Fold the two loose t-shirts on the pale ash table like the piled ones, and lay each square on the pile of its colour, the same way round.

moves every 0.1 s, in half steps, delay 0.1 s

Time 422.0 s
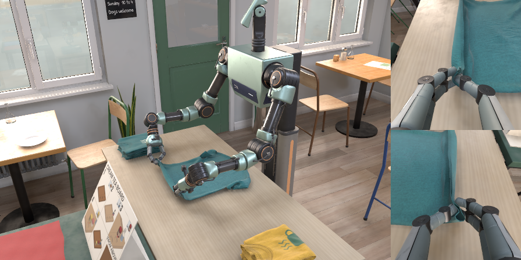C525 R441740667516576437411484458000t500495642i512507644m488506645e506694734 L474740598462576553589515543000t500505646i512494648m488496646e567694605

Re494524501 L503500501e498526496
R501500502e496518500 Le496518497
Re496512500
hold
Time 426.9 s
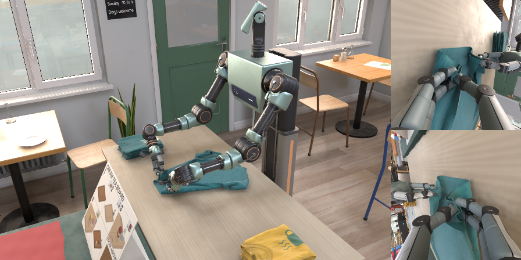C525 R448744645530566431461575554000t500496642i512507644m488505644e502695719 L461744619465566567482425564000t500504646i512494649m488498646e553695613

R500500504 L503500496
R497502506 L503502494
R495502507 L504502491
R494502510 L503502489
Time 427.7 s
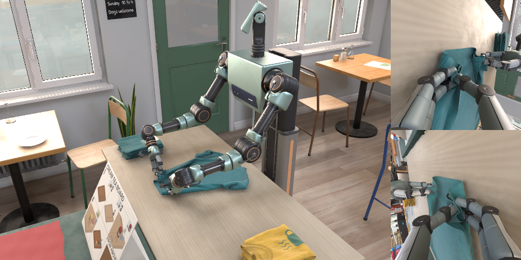C525 R446746648530566431461575554000t500496642i512507644m488505644e500694720 L461746615465566567482425564000t500504646i512494648m488498646e553694610

R501498502t500510495i500491496m500492496 L502498499t500483490i500516491m500511494
R504494500t500498501i500501500m500502500 L502494504t500494496i500508495m500503498
R507492496t500489503i500507502m500509502 L501492506t500511499i500493498m500488500
R507492496t500488504i500508502m500510502 L501492506t500504500i500500498m500495501
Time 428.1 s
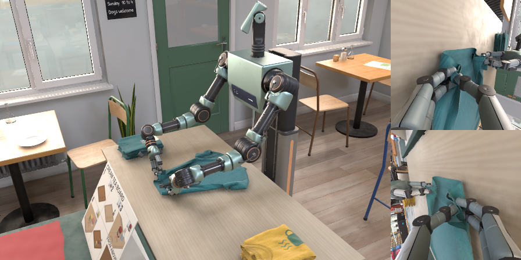C525 R446745648530566431461575554000t500493643i512509645m488508645e500694720 L461746615465566567482426564000t500506645i512493647m488496646e553694610

R504492495t500485503i500511502m500512502 L499490507t500513500i500491499m500486501
R505492497t500493501i500505501m500506501 L501492506t500506501i500495500m500494501
R505492497t500494500i500505500m500506500 L501494506t500511500i500489500m500489500
R505494497t500498500i500503500m500503500 L500494504m500493500
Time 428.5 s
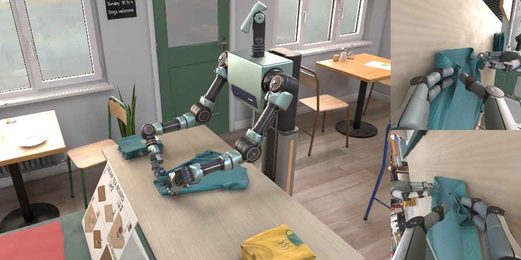C525 R446744647530566431461575554020t500480646i512518647m488518647e501694720 L461745616465566567482426564014t500516646i512486646m488485647e553694611

R503496492 L497496506t500505500m500495500
R501498488 L491498509
R501498484 L489498510
R501500484 L488498511
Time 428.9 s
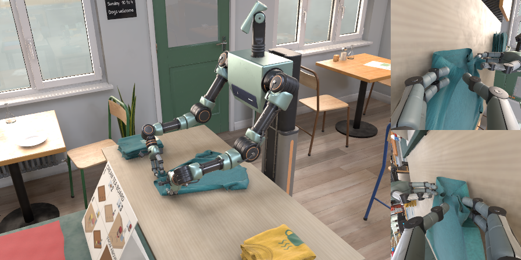C525 R446744644530566431461575554024t500479646i512520647m488520647e500694718 L459744618465566567482425564024t500521646i512480646m488480647e551694612

R501500486 L489500510
R501498486 L490500512
R503498485 L489498510
R501496486t500498500i500502500m500502500 L489496510t500502500i500498500m500498500
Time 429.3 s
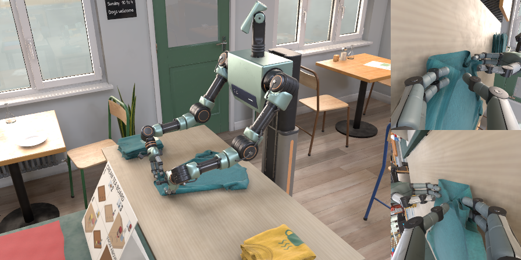C525 R446744641530566431461575554024t500479646i512520647m488520647e500692716 L456745620465566567482425564024t500521646i512480646m488480647e549692613

R501486493 L496484505
R499470503t500496500i500503500m500503500 L502470499500502500500t500504500i500497500m500496500
R501458511498494505500i500503500m500503500 L510458493497506506500
R500452518497488511500t500497500i500503500m500503500 L514452488492512511500t500503500i500497500m500496500
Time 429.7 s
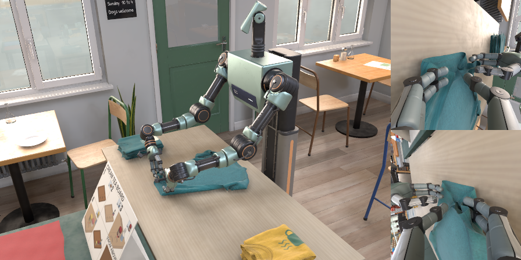C525 R446740641530566431460574553030t500476646i512523647m488523647e500692716 L456740620466566567484426565030t500525646i512477646m488477647e549692613

R501452527496482518500t500498500i500503500m500503500 L523454483490518515500t500502500
R503454535493478522500t500497500i500503500m500503500 L528454481487522518500t500503500i500496500m500497500
R504460538493478522500 L534460480487522518500i500497500
R506464542493478522500t500497500i500503500m500503500 L534464480489522517500t500503500i500497500m500498500
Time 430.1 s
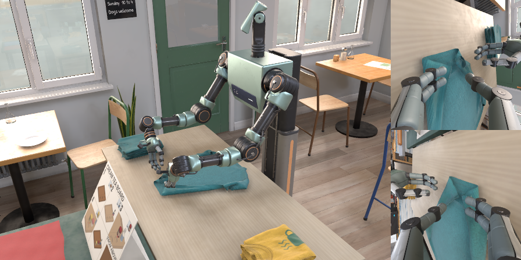C525 R446731647530568433443569544036t500473646i512526647m488526647e501694720 L461731616467568566503431572037t500528646i512474646m488474647e553695612

R505468540494480519500 L532468479491520516500m500498500
R503474532494484514500 L527476483491516514500t500501500
R503486519497492508500 L519486490
R504494507
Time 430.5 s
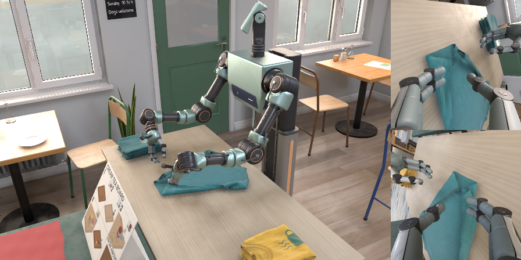C525 R447726654530569434431564535040t500471646i512528647m488528647e502696725 L466726612468569565517437575040t500529646i512472647m488472647e557696609

L502498499500500500500
L500498500
hold
hold
hold
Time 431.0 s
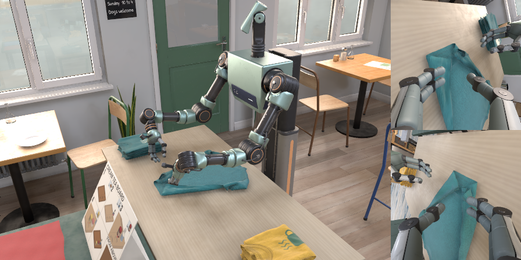C525 R447726654530569434431564535040t500471646i512528647m488528647e502696725 L466726612468569565517437575040t500529646i512472647m488472647e556696609

R500500500
hold
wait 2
R503496501
R503488501e497490499 L503488501e497490499
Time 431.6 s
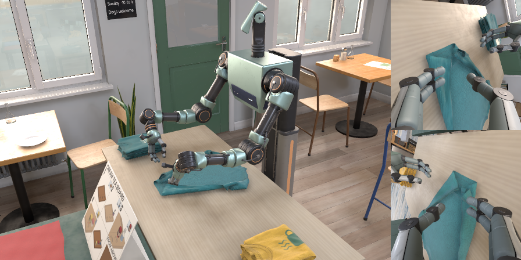C525 R447726654530569434431563535040t500471646i512528647m488528647e502696725 L466726612468569565517437575040t500529646i512472647m488472647e556696609

R503474501e497474499 L503474501e497474499
R501458502e497458499 L503456501e496458497
R501446502e495452498 L503446501e496452497
R503442501e495452498 L503444501e495452498
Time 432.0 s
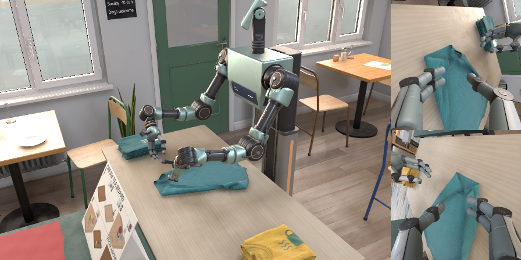C525 R446718654530569434431564535040t500471646i512528647m488528647e501689725 L467718612468569565517437575040t500529646i512472647m488472647e556689609

R503448501e496454497 L503448501e495452498
R503452501e497452499 L500450500e496452497
R503456501e497454499 L503456501e497452499
R503464501e497454499 L503466501e497454499
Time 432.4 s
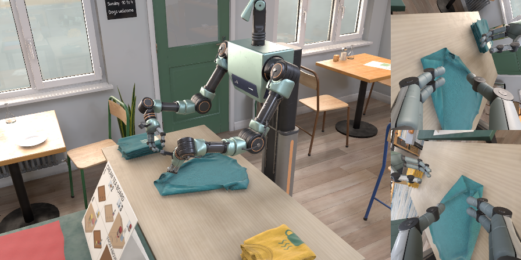C525 R447709654530569434431563535040t500471646i512528647m488528647e501682725 L466709612468569565517437575040t500529646i512472647m488472647e556682609

R503480501e497468499 L503480501e497468499
hold
hold
hold
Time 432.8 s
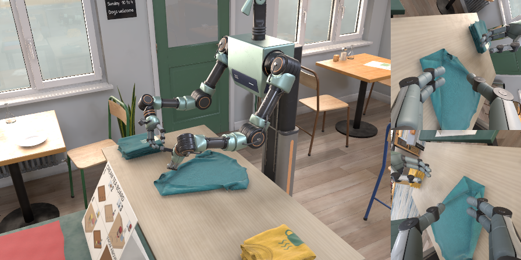C525 R447706654530569434431564535040t500471646i512528647m488528647e502676725 L467706612468569565517437575040t500529646i512472647m488472647e557676609

hold
hold
B496497500
B489491500
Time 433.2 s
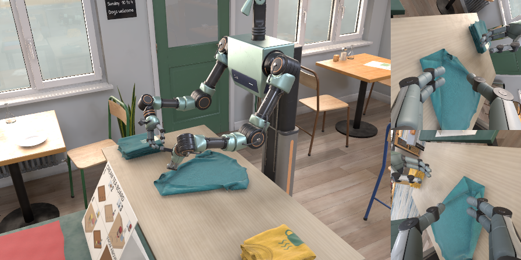C525 R447706654530569434431564535040t500471646i512528647m488528647e502676725 L467706612468569565517436575040t500529646i512472647m488472647e557676609

B479483500
B470475501
B462468501
B456463501
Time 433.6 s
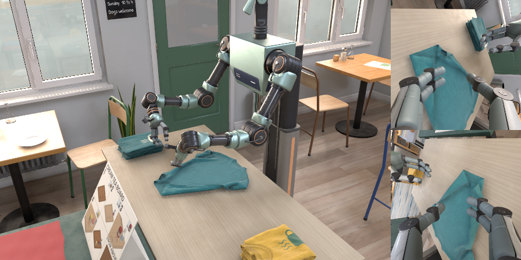C525 R453706667530569434431563535040t500471646i512528647m488528647e508676738 L473706625468569565517436575040t500529646i512472647m488472647e563676623

B451460500
B447457500
R500498500 B447456501
B448456501
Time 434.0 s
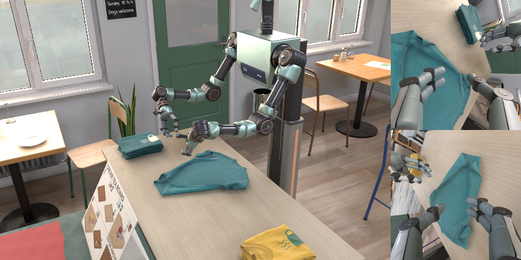C525 R465706692530569434431563535040t500471646i512528647m488528647e520676763 L485706650468569565517436575040t500529646i512472647m488472647e575676647

B451460501
B454462500
B461467501
B469474500
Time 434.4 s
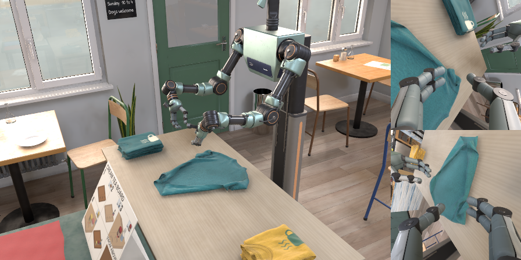C525 R475706715530569434431564534040t500471646i512528647m488528647e530676785 L495705673467569565517437576040t500529646i512472647m488472647e585676670

B476481500
B485488500
hold
hold
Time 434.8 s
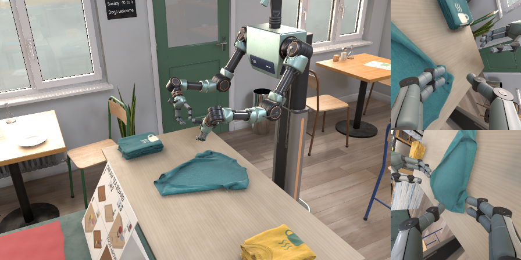C525 R479706723530569434431564534040t500471646i512528647m488528647e533676793 L499706681467569565516437576040t500529646i512472647m488472647e589676678

hold
hold
hold
hold
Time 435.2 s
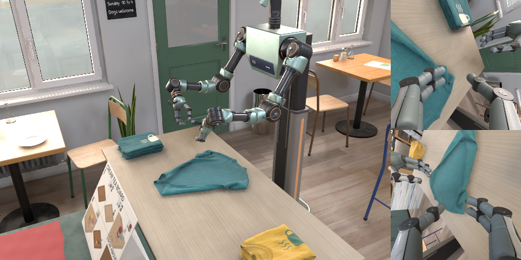C525 R479706721530569434431563535040t500471646i512528647m488528647e533676793 L499706680467569565516436575040t500529646i512472647m488472647e589676678

hold
hold
hold
hold
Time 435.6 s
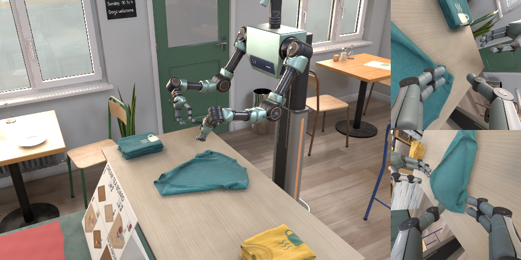C525 R479706722530569434431564535040t500471646i512528647m488528647e533676793 L499706680467569565516437576040t500529646i512472647m488472647e589676678

L508504507497504504500
L515508515494508510500t500499500i500501500m500501500
L517514520493512513500
L517516520492514515500
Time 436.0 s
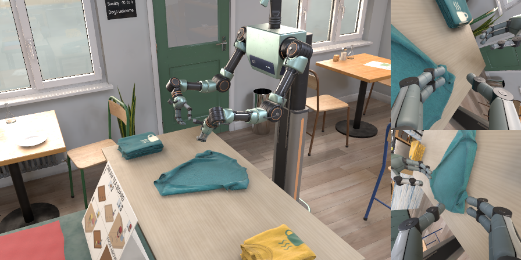C525 R479706722530569434431563535040t500471646i512528647m488528647e533676793 L501708683467569564523440577039t500529646i512472647m488472647e591678680

L519518524491516516500
L519520524489516517500t500499500m500501500
L522522525489518517500i500501500
L524524528488520520500
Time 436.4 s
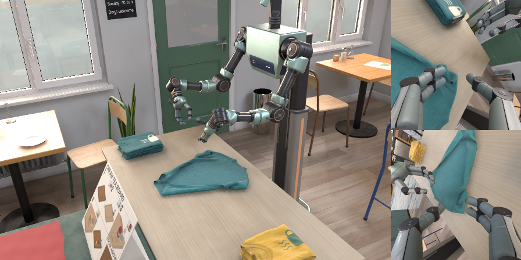C525 R479706722530569434431564535040t500471646i512528647m488528647e533676793 L505712687466570563539450577038t500528646i512473646m488473647e596681685

L521524527488520520500
L522528529489520522500t500499500m500501500
L521530527489520522500i500501500
L521530527487520523500
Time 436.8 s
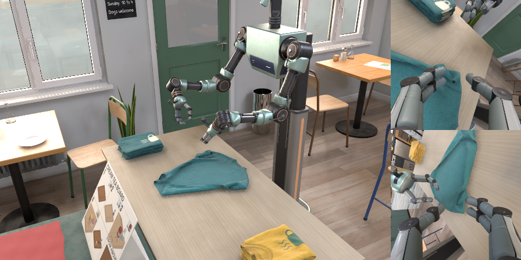C525 R479706722530569434431564535040t500471646i512528647m488528647e533676793 L509718693464570562557463573036t500527646i512474646m488474647e602684691

L518532526486522521500t500499500i500501500m500501500
L516534526486522521500
L513536525487522523500
L512534523487522523500
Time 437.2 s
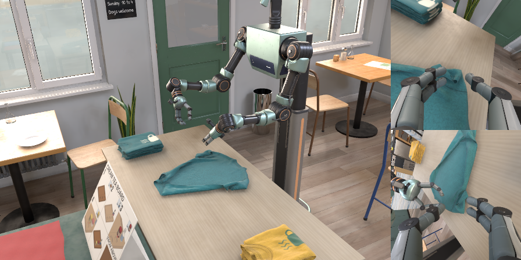C525 R479706722530569434431564535040t500471646i512528647m488528647e533676793 L512726698463570561573480566035t500526646i512474646m488475647e606685696

L510534519487520523500
L509534518487520523500
L507534517486520521500
L505532518488520520500
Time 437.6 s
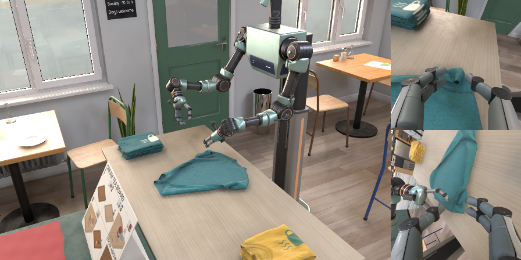C525 R479706722530569434431563535040t500471646i512528647m488528647e533676793 L513733702461569560583499555035t500526646i512474646m488475647e608686700

L504530516490518519500
L504526512491514516500
L504524512491512514500
L506520511493512513500
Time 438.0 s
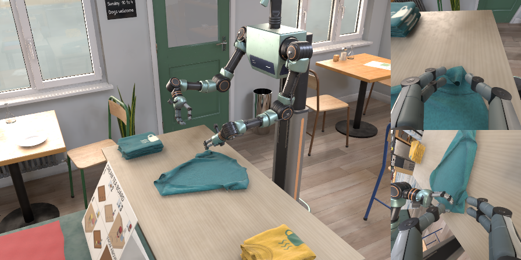C525 R479706722530569434431564535040t500471646i512528647m488528647e533676793 L514739705460569560588513545035t500526646i512474646m488475647e609686702

L504512507495508507500
hold
hold
hold
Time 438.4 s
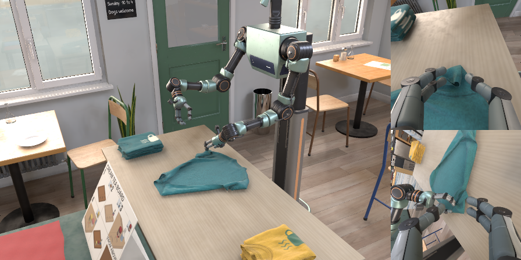C525 R479706722530569434431564535040t500471646i512528647m488528647e533676793 L514741706460569560590516542035t500526646i512474646m488475647e609686702

L500504500
L499512503
L500518504
L500520504
L500518504
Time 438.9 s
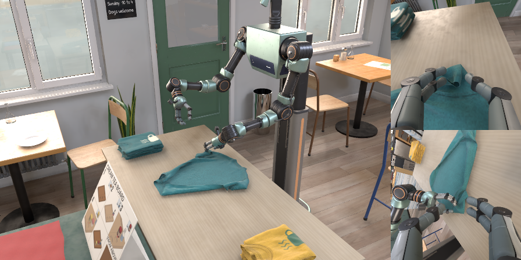C525 R479706722530569434431564535040t500471646i512528647m488528647e533676793 L514744706460569560590516542035t500526646i512474646m488475647e609686702

L499516503
L501514502
L501510502
L501508502
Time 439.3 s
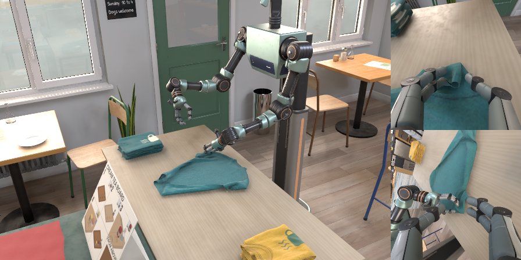C525 R479706722530569434431564535040t500471646i512528647m488528647e533676793 L513748707460569560590516542035t500526646i512474646m488475647e608686701

L501506502m500501500
L501502502499498503500t500495499i500503500m500504499
L500500500t500490497i500507498m500508498
L500500500499498503500t500483494i500513496m500513496
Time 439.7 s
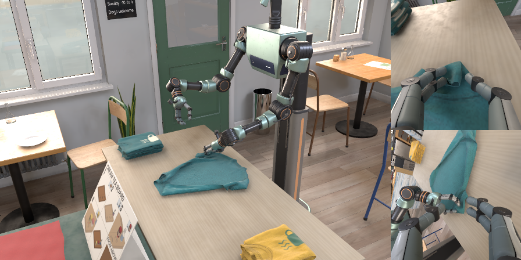C525 R479706722530569434431564535040t500471646i512528647m488528647e533676793 L513749707458569560589517542031t500524645i512476646m488476646e608686702

L499498498499498503500t500479492i500517495m500517495
L499498498499496503500t500485494
L499498498499496503500t500492498
L500498500t500500502i500502501m500503501
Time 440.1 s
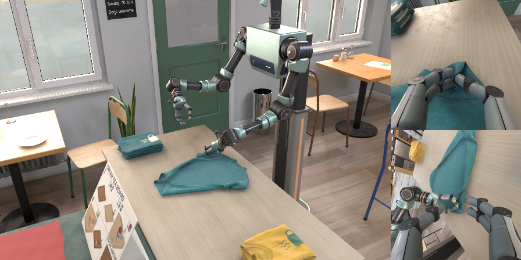C525 R479706722530569434431564535040t500471646i512528647m488528647e533676793 L512749706456568558588519544000t500504638i512491642m488491642e609686702

L500498500499498503500t500503503i500499502m500500501
L497498499500498504500t500504503i500498502m500499501
L498498501500496504500t500504503i500498502m500499501
L500498500t500504503i500498502m500498502
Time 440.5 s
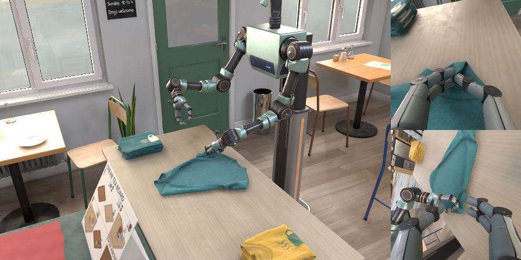C525 R479706722530569434431564535040t500471646i512528647m488528647e533676793 L512749706454567558587521545000t500507641i512490644m488491644e609686702

L500498500499498503500t500502502i500499501m500499502
L499498498499498503500t500498500i500502500m500502500
L499498498499496503500t500495499i500504499m500504499
L499496498499496503500t500493497i500506498m500506498
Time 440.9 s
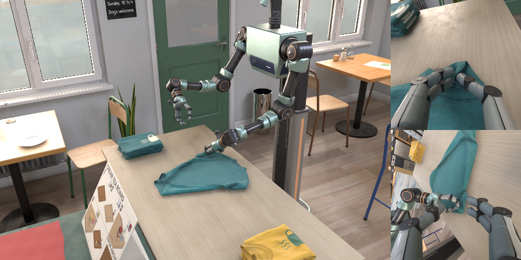C525 R479706722530569434431564535040t500471646i512528647m488528647e533676793 L511749706451567556585523547001t500509643i512490645m488491645e610686703

L500496500499498503500t500493497i500506498m500506498
L498498501499498503500t500492497i500506498m500507498
L497498499499498503500t500491496i500507497m500508497
L499498498499498503500t500485492i500512495m500513494
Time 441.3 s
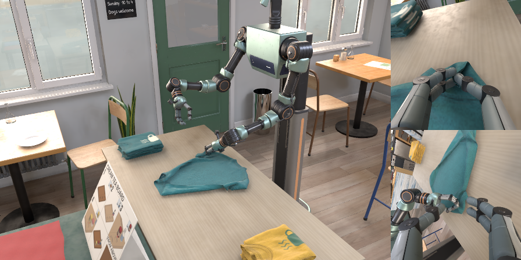C525 R479706722530569434431564535040t500471646i512528647m488528647e533676793 L510749706449566555584524548000t500505643i512493644m488493645e610686704

L499498498499498503500t500483491i500513494m500515493
L499498498499498503500i500513494
L497498499
L497498499i500513494m500515493
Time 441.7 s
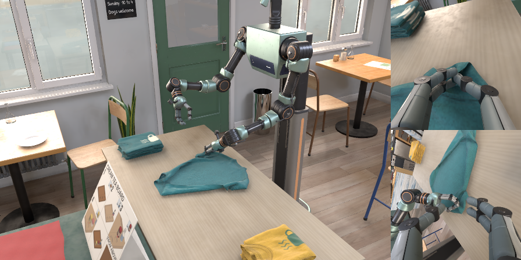C525 R479706722530569434431564535040t500471646i512528647m488528647e533676793 L510749705447566554583526549000t500504642i512495644m488494645e611686704

L496498500
Lt500484490
hold
hold
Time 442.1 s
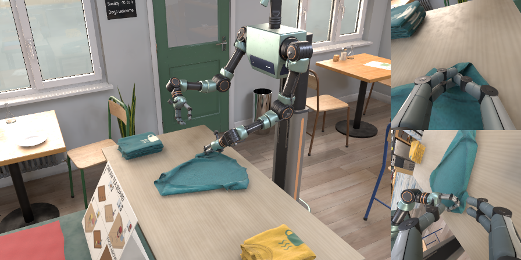C525 R479706722530569434431564535040t500471646i512528647m488528647e533676793 L509749705447566554583526549000t500504642i512495644m488494645e610686703

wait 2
L504492495
L507484492
L508480489
L507478487
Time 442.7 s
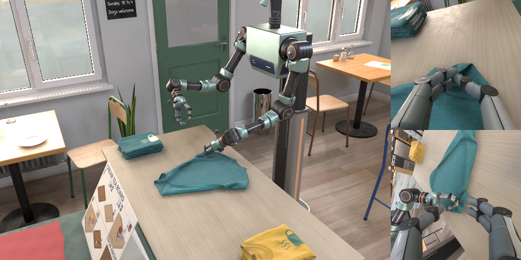C525 R479706722530569434431564535040t500471646i512528647m488528647e533676793 L510746704447566554583526549000t500504642i512495644m488494645e611686703

L508476485
L509474482
L512476480501500497500
L512478476503502494500
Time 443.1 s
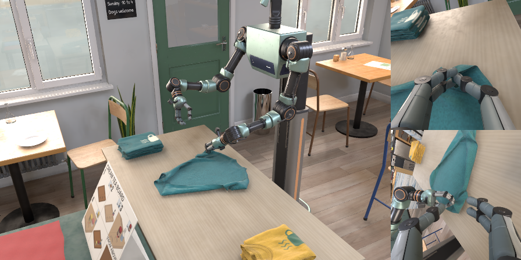C525 R479706722530569434431564535040t500471646i512528647m488528647e533676793 L511741700448566554583525550000t500504642i512495644m488494645e613687701

L513478473503504492500
L514480470503504492500
L514482467503502492500
L516484462504502491500
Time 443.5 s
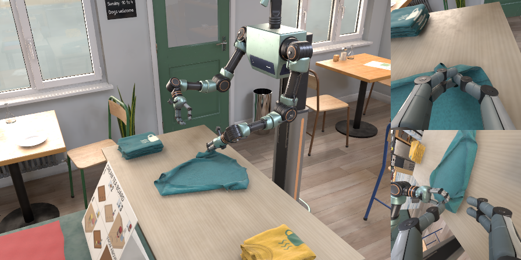C525 R479706722530569434431564535040t500471646i512528647m488528647e533676793 L514738694453568556586519548000t500504642i512495644m488494645e613687695

L518486461504504491500
L519490458504504491500
L517492459503504492500
L518494461503504492500
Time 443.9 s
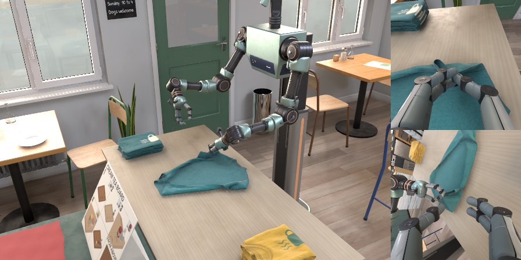C525 R479706722530569434431564535040t500471646i512528647m488528647e533676793 L517736687458569559587513547000t500504642i512495644m488494645e612686688

L518496461503502494500
L520500460502502495500
L520502460
L518502461501502497500
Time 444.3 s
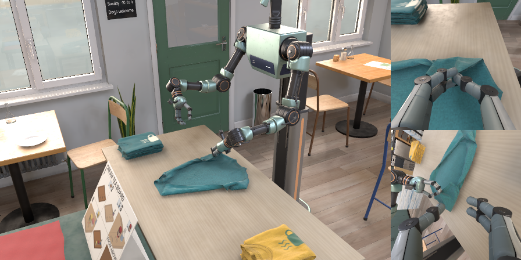C525 R479706722530569434431564535040t500471646i512528647m488528647e533676793 L521736677462570561589509545000t500504642i512495644m488494645e613684679

L519504463503502496500
L517506464502502495500
L516506467
L516508467501500497500
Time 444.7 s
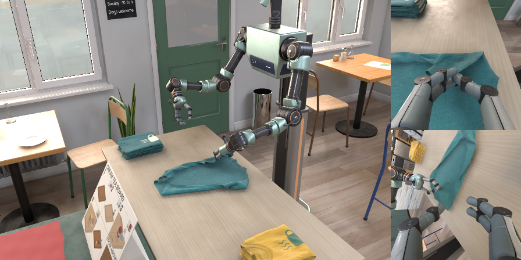C525 R479706722530569434431563535040t500471646i512528647m488528647e533676793 L524737669465570562590505544000t500504642i512495644m488494645e612682673

L517508468501500497500
L515508469500502496500
L515506472500502496500
L514506475
